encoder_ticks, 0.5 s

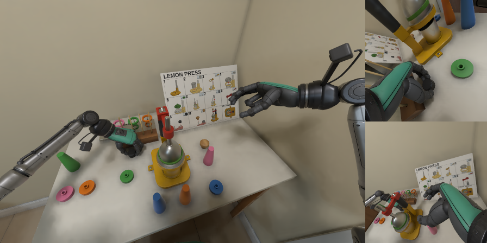R joints 18 38 17 124 85 -80 42, 452 -200 293, -6 83 -56, 100 7 -1, 53, tips 15 13 125, 23 80 125, 6 80 125, -10 40 66, -21 39 59. L joints 45 43 -40 85 86 -76 -64, 504 186 20, -1 1 -100, -7 100 1, 31, tips 15 -23 125, 24 -69 126, 6 -70 126, -10 -40 66, -21 -39 60. Torso joints 228. Base. Camera 150 -7 524, 73 -7 -68, -8 -100 1
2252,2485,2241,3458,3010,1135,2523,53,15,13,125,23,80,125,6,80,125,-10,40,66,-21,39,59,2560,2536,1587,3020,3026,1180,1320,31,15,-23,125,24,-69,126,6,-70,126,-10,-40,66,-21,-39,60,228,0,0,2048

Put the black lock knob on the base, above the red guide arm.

2252,2485,2241,3458,3011,1135,2523,52,15,12,125,23,81,125,6,80,125,-10,40,66,-21,40,58,2567,2544,1594,3038,3031,1166,1337,14,17,-42,120,23,-63,124,6,-61,123,-10,-40,61,-20,-40,54,228,0,0,2048
